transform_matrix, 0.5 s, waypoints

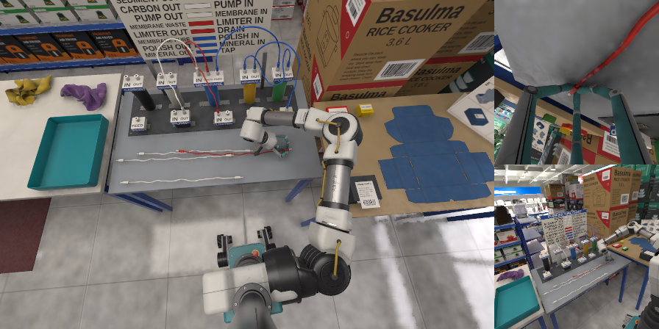R 577 -281 771, 0 -64 -77, 100 0 0, 6, tips 0 -15 199, 3 5 196, -6 4 197. Base. Camera 156 -13 1738, 35 -6 -93, -16 -99 0
matrix: 0.003 1.000 -0.003 0.577 0.769 -0.004 -0.640 -0.281 -0.640 -0.001 -0.769 0.771; gripper: 0.006; thumb: 0.000 -0.015 0.199; index: 0.003 0.005 0.196; middle: -0.006 0.004 0.197
base: 0.000 0.000 0.000

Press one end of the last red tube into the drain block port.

matrix: 0.163 0.985 0.057 0.579 0.764 -0.089 -0.640 -0.283 -0.625 0.148 -0.767 0.801; gripper: 0.052; thumb: 0.000 0.031 0.175; index: -0.020 -0.026 0.178; middle: 0.025 -0.024 0.175
